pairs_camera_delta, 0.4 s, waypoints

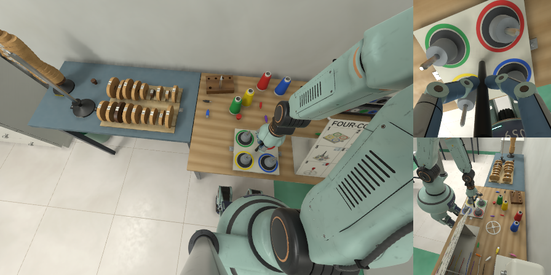R 236 29 665, 0 37 93, 57 76 -31, 9, tips 0 -13 146, 12 6 146, -10 6 146. Base. Camera 740, 0 -36 -93

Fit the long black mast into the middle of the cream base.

position x=+1 y=+0 z=+0 rotation rx=+0.0 ry=+10.5 rz=+27.1 grip=-9 thumb thumb_x=+0 thumb_y=+12 thumb_z=-6 index index_x=-17 index_y=-8 index_z=-10 middle middle_x=+14 middle_y=-11 middle_z=-10 | base forward=+0 left=+0 turn_left=+0.0
